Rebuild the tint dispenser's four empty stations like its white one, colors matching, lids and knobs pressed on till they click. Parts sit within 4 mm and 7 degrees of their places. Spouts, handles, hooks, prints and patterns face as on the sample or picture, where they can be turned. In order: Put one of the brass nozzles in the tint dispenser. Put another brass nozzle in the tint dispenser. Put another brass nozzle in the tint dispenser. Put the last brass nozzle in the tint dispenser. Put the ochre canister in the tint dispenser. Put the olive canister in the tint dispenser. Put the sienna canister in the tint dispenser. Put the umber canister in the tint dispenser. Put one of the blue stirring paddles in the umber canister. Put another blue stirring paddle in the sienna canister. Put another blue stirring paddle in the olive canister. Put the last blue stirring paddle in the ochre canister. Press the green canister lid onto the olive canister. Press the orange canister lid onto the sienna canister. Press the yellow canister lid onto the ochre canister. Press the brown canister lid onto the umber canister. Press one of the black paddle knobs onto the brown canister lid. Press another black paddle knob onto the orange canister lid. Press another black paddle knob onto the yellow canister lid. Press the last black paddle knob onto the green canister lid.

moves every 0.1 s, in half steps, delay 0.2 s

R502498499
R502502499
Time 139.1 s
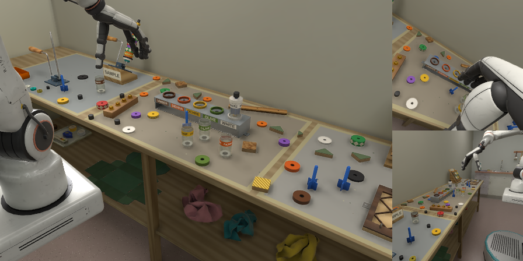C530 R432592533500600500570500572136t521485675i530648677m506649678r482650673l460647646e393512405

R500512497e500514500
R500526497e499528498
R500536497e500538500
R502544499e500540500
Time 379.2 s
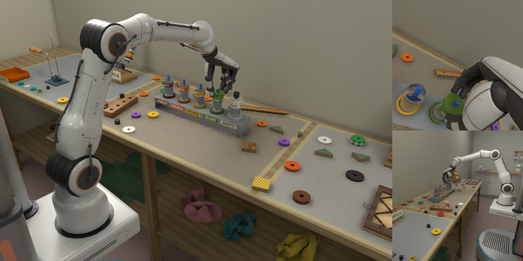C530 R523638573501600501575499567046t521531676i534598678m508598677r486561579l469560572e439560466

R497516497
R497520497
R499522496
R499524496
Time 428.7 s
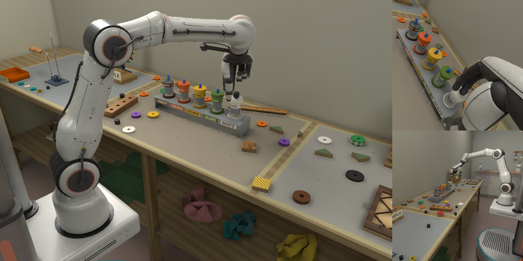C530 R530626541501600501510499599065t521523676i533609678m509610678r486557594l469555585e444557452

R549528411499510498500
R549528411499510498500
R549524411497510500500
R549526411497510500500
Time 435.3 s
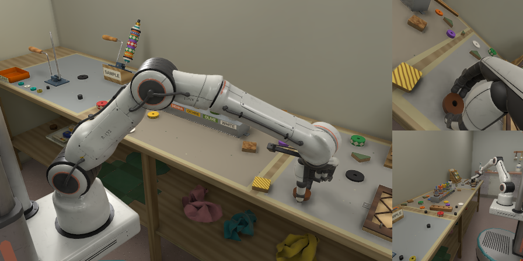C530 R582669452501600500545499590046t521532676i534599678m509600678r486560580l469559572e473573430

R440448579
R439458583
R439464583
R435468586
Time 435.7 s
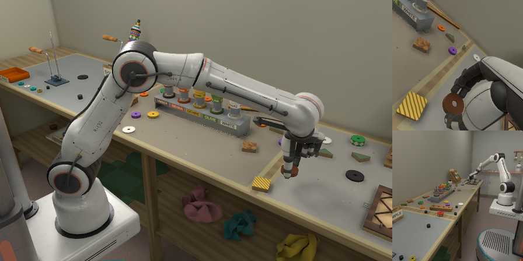C530 R572656466501600500544500590046t521532676i534599678m509600678r486560580l469559572e462564435

R437470584
R437472587
R435474588501498502500
R435476586
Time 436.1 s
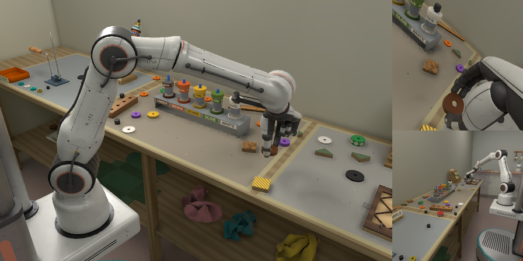C530 R558649485501600499544500590046t521532676i534599678m509600678r486560580l469559572e449558440

R435476586502498499500
R435476586
R435474586
R437474587501498502500
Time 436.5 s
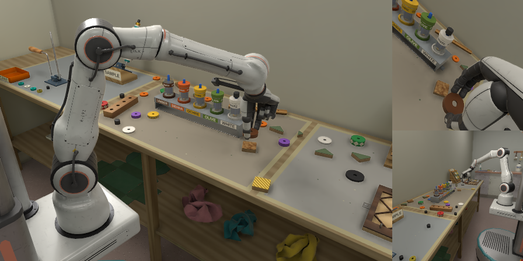C530 R546644501501600499543500590046t521532676i534599678m509600678r486560580l469559572e439554443

R437476584
R435476586
R437476584
R438476586
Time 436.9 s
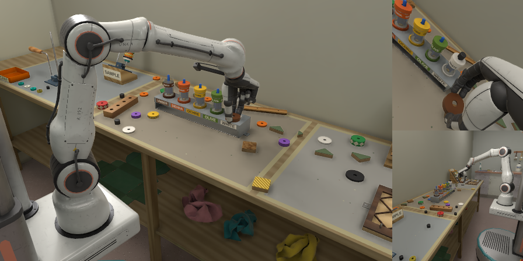C530 R531639523501600499542501591046t521532676i534599678m509600678r486560580l469559572e432553444

R437476587503498500500
R435476586
R437476584
R435476586
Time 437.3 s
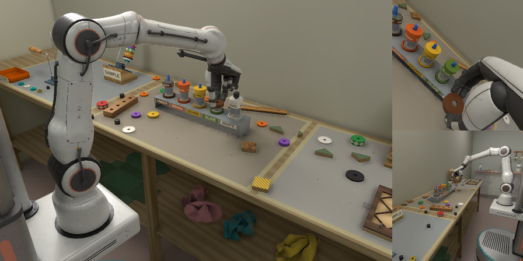C530 R517634543501600499542500591046t521532676i534599678m509600678r486560580l469559572e429552447

R437476584
R439478583
R438476586503498500500
R437478587
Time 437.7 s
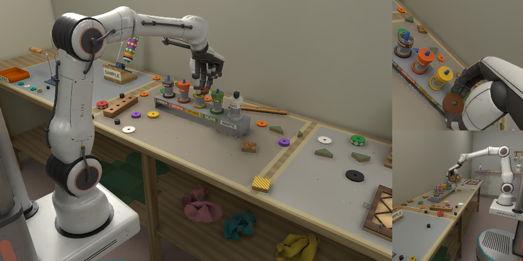C530 R504629562501600499542500591046t521532676i534599678m509600678r486560580l469559572e428553451

R437478584
R435480586
R435482586
R437488584501498502500
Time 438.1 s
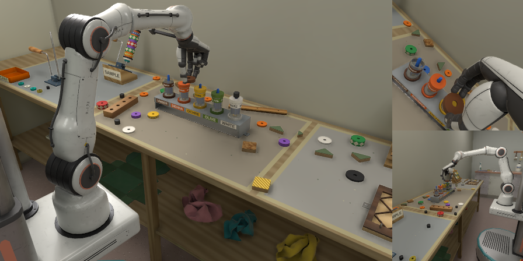C530 R492625579501600500541500591046t521532676i534599678m509600678r486560580l469559572e429555460

R437496584
R440510582502498499500
R444522577
R460532553
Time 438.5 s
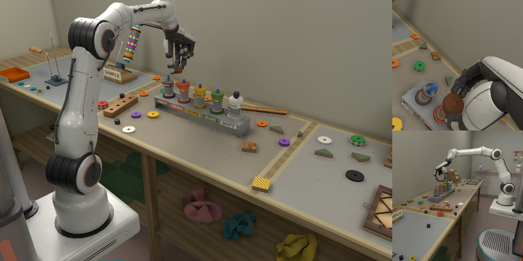C530 R478622598500600499541501591046t521532676i534599678m509600678r486560580l469559572e429560473

R482534522
R495520504
hold
hold
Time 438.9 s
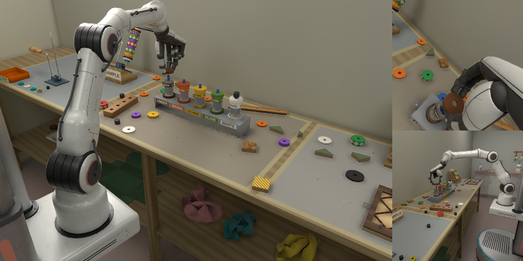C530 R467629613501600499540501592046t521532676i534599678m509600678r486560580l469559572e428565482

R502498496
hold
R502502496506500498500
R501508492512500496500
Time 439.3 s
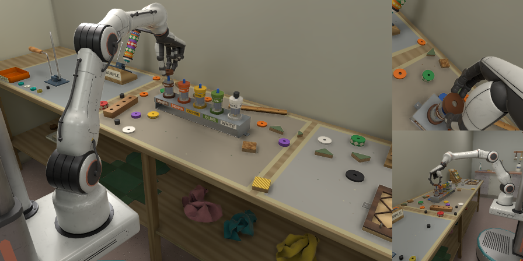C530 R467630613501600500540500592046t521532676i534599678m509600678r486560580l469559572e428565482

R503514487516500495500
R503516487518500493500
R501516489513500494500
R497514490
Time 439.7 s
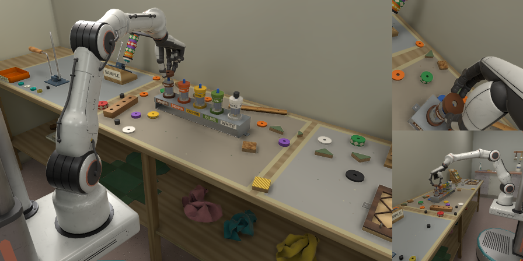C530 R468632612504600507540492591046t521532676i534599678m509600678r486560580l469559572e427562477

R497510493
R499508496
R502506499
R503502503
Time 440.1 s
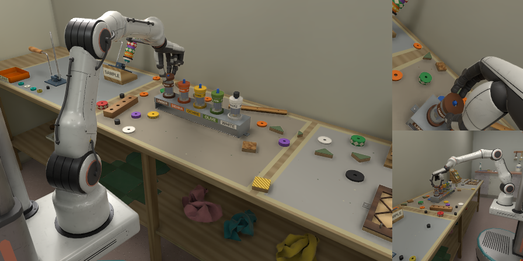C530 R468635611506599513540486591046t521532676i534599678m509600678r486560580l469559572e426560473

R505500506494500502500
R505504506485500507500
R503508503483500508500
R500510500487500506500
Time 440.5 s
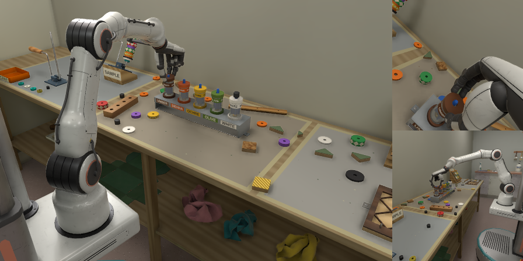C530 R468637612506599511540488591046t521532676i534599678m509600678r486560580l469559572e427561475

R499508496493500503500
R499506496497500503500
hold
hold
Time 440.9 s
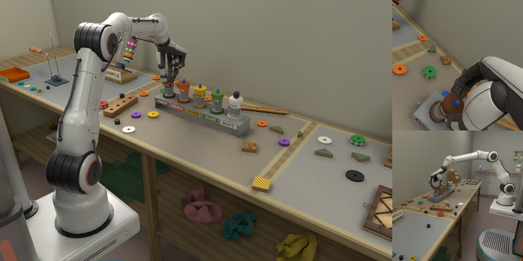C530 R468638613501600501540499592046t521532676i534599678m509600678r486560580l469559572e429565481

hold
R500508497t503527493i498486497m500487496r500501500l500500501
R500510497t504535490i497482495m499483494
R500512497t504536489i497481495
R499516496m499482494r500501499l501500500
R499518496l501500499
R499520496
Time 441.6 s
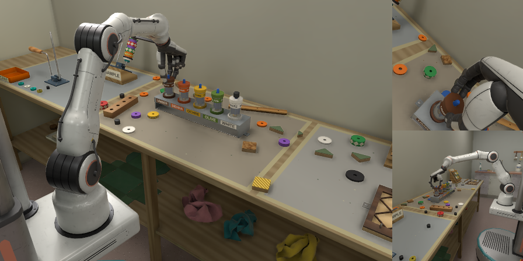C530 R468639613500600501540499592045t522533676i534598678m509599677r486561580l468560573e429565482

R501522494497500500500
R502526496
R500528497
hold
R499520496
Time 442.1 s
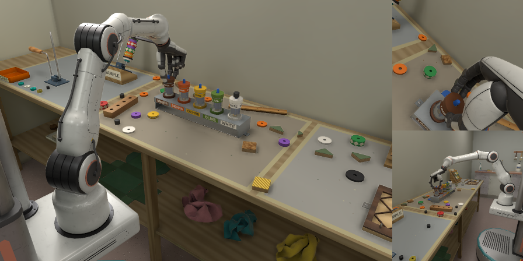C530 R468639613501600501540499592045t522533676i533598678m508599677r486561579l469560572e429565482

R501510494
R501502494
R501496494
R502494496
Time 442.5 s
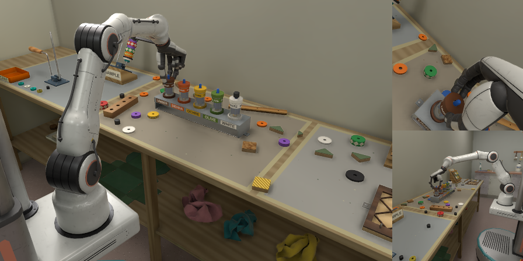C530 R468639613501600501540499592045t523533676i533598678m508599677r486561579l469560572e429565482

hold
hold
hold
hold
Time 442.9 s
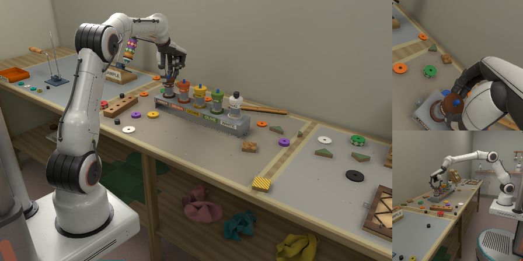C530 R468639613501600500540500592045t523533676i533598678m508599677r486561579l469560572e429565482

hold
R501496494
hold
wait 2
R500494497
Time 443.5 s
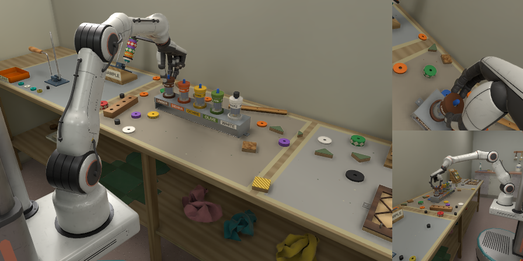C530 R468639612501600500540499592045t523533676i533598678m508599677r486561579l469560572e429565481

R500490497
hold
hold
hold
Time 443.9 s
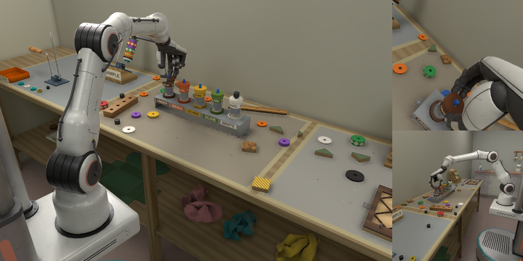C530 R468638612501600500540499592045t523533676i533598678m508599677r486561579l469560572e429565481

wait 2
R500498497500494500500
R499500498500490500500
R499506498500492500500
R500508497
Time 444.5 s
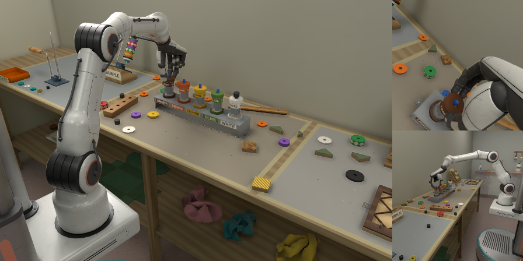C530 R468638612501600500538499592045t523533676i533598678m508599677r486561579l469560572e429565481

R499504496
hold
R500500497
hold
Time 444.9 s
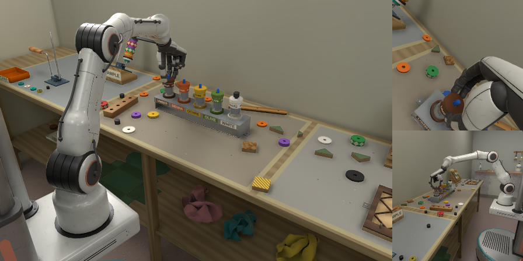C530 R468639612501600500535499594045t523533676i533598678m508599677r486561579l469560572e429565481

Rt501527493i499486497m500487496
Rt500509498i500495499m500495499
Rt500499500i500501500m500501500
Rt500499500i499501500m500501500
Rt500499500i499502500m500502500
Rt500499500i500502500m500502500
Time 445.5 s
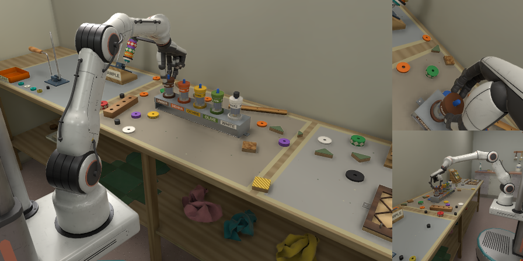C530 R468639613501600500535499594048t522530676i534600678m508600678r486561579l469560572e429565482

Rt500496500i500505500m500505500r500499502l500499502
Rt499496500i500506500m500505500
Rt499497500i500504500r500497508l501497507
Rt499500500i500501500r500498505l501498504
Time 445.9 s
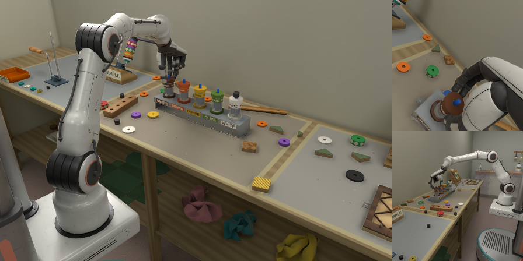C530 R468640612501600500535500594053t522529676i534603678m508603678r486561580l469559572e429565482

Rm501500500r500496506l501498508
Rr500499507l501499506
Rl501499506
Rr500501505
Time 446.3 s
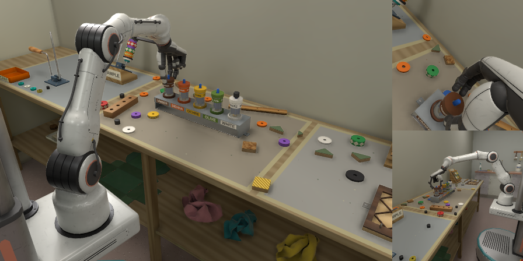C530 R468639612501600500535500594059t521526676i533606678m508606678r486558587l469556579e429565482

hold
R500494497
R500474497
R497454497
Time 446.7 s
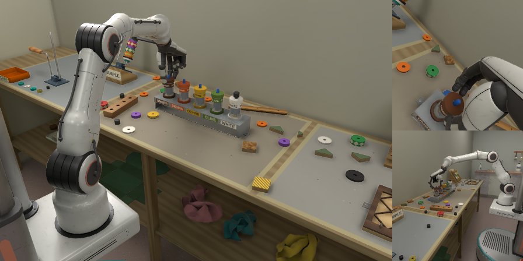C530 R468639612501600500535500594058t521527676i533606678m509606678r486557594l470555585e429565482

R485452504500506500500
R466464515500510500500
R437490527500512500500
R415510535500512500500
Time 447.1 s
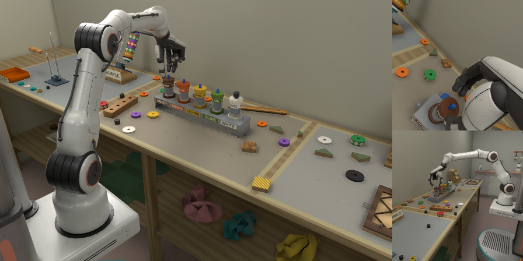C530 R466631613501600500538499593058t521527676i533606678m509606678r486557594l470555585e429565481

R405524541500510500500
R406528540500508500500
R408528539502506499500
R406530540502506499500
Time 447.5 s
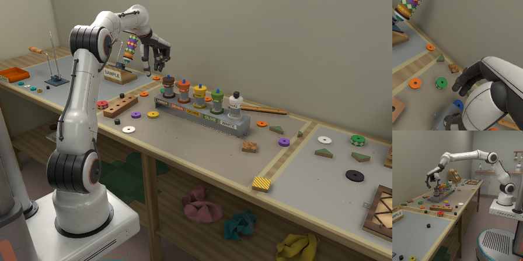C530 R448634622500600500546500589058t521527676i533606678m509606678r486557594l470555585e423567487

R406536540500506500500
R411538539501506502500
R413544539501508502500
R416550537501510502500
